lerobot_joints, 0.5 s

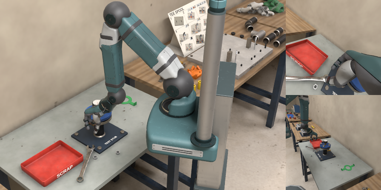R joints 13 42 142 -42 15, 443 -65 168, 6 14 -99, 91 -42 0, 16, tips 15 25 125, 15 69 125, 6 43 74. Torso joints 816. Base. Camera -112 1333 1333, 19 -81 -55, -97 -23 0
{"j1.pos": 13.1, "j2.pos": 41.8, "j3.pos": 142.1, "j4.pos": -41.8, "j5.pos": 14.8, "grip.pos": 17, "thumb_x.pos": 15.1, "thumb_y.pos": 25.0, "thumb_z.pos": 124.5, "index_x.pos": 14.9, "index_y.pos": 69.1, "index_z.pos": 125.4, "middle_x.pos": 6.5, "middle_y.pos": 43.1, "middle_z.pos": 73.9, "t1.pos": 816.1, "forward.pos": 0.0, "left.pos": 0.0, "turn_left.pos": 0.0}

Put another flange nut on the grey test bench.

{"j1.pos": 23.3, "j2.pos": 24.1, "j3.pos": 136.5, "j4.pos": -14.4, "j5.pos": 2.9, "grip.pos": 17, "thumb_x.pos": 15.3, "thumb_y.pos": 24.4, "thumb_z.pos": 124.6, "index_x.pos": 14.8, "index_y.pos": 69.1, "index_z.pos": 125.3, "middle_x.pos": 6.3, "middle_y.pos": 43.3, "middle_z.pos": 73.8, "t1.pos": 816.0, "forward.pos": 0.0, "left.pos": 0.0, "turn_left.pos": 0.0}
